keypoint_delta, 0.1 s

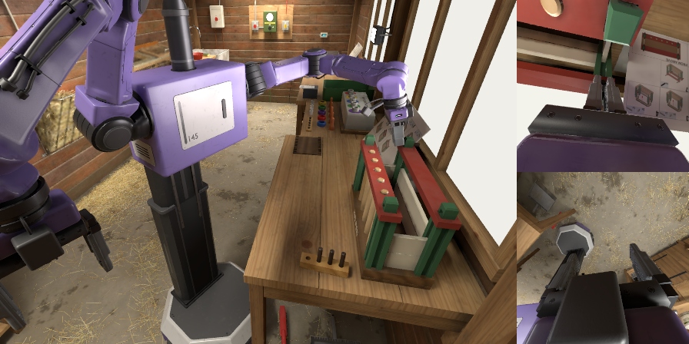R -262 310 223, 0 100 0, -64 0 -76, 94. L 455 393 812, 30 95 -6, 19 0 98, 11. Base. Camera 638, -1 53 85, 100 2 0

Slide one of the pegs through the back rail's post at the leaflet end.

R500500500 L501499500503500514497500484 B500500500
